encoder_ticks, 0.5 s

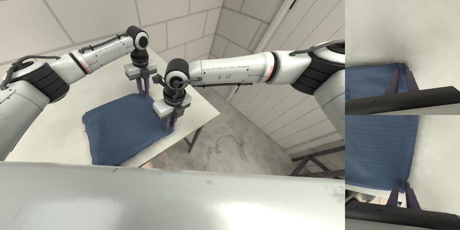R joints 88 13 -99 100 -89 75 49, 368 30 19, -7 10 -99, 61 -79 -12, 20. L joints 77 21 -78 65 74 -98 -100, 553 174 19, -7 10 -99, 61 -78 -12, 20. Torso joints 313. Base. Head 3 57. Camera 138 3 469, 54 3 -84, 5 -100 0
3049,2195,920,3188,1035,2905,2608,20,2920,2292,1163,2793,2894,929,912,20,313,0,0,2048,2082,2701

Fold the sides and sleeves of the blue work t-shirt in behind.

3049,2187,918,3184,1034,2907,2612,10,2914,2300,1162,2800,2893,933,911,10,313,0,0,2048,2084,2700
